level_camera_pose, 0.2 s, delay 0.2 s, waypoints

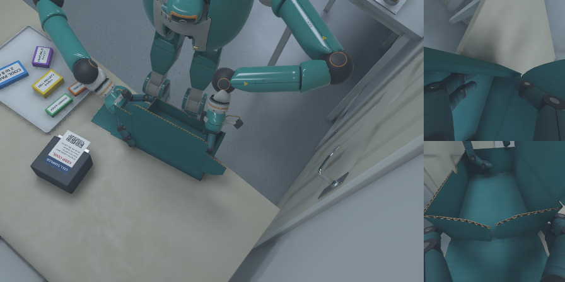R -27 1081 559, 77 50 -40, -46 -1 -89, 126, tips 0 -86 138, 12 83 140, -12 82 141. L 159 1045 451, -9 79 -61, -10 -62 -78, 57, tips 0 38 145, 12 -37 147, -12 -36 146. Base. Camera 1963, 15 89 42, 99 -17 0
R493770390577550460454499411126t500500500i500500500m500500500 L540761363491579439490438422057t500500500i500500500m500500500 B500500500

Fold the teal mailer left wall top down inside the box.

R493771390577550460454499411126t500519507i500489505m500482507 L540761362493579438493438422058i500498500
